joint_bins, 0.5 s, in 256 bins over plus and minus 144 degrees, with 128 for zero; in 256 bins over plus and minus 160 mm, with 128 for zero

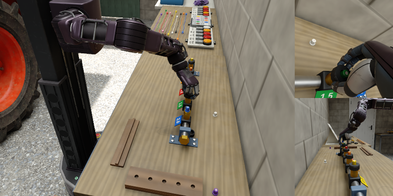R joints 101 30 -122 102 58 -75 117, 546 -136 953, -1 1 -100, 82 -57 -1, 27, tips 13 19 104, 21 58 105, 5 59 105, -8 33 52, -17 33 47. Torso joints 701. Base. Camera 512 -911 1495, -15 79 -60, 98 19 0

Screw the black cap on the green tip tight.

133 113 115 112 157 126 149 79 128 120 130 129 133 129 128 133 130 128 128 128 128 128 127 129 128 128 128
